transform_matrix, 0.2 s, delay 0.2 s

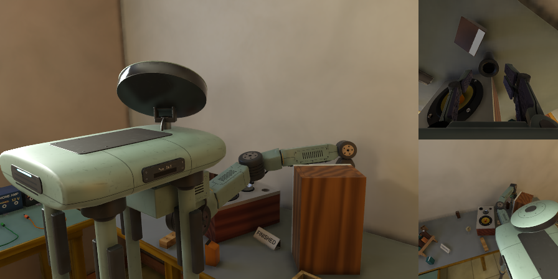R 782 -272 124, -14 -7 -99, 43 -90 0, 65. Base. Camera -483 -776 701, 71 67 -21, 68 -73 -3
matrix: 0.890 0.433 -0.143 0.782 0.428 -0.901 -0.069 -0.272 -0.159 0.000 -0.987 0.124; gripper: 0.065
base: 0.000 0.000 0.000

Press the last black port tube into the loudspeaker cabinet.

matrix: 0.898 0.433 -0.070 0.777 0.432 -0.901 -0.033 -0.275 -0.077 0.000 -0.997 0.100; gripper: 0.062
